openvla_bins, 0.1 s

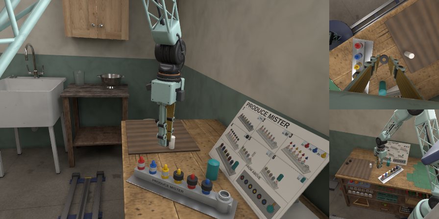R 2 114 862, -5 93 35, 45 -29 84, 34. Base. Camera 1374, 6 -94 -33

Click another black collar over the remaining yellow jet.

129 132 110 128 128 128 35 128 128 128
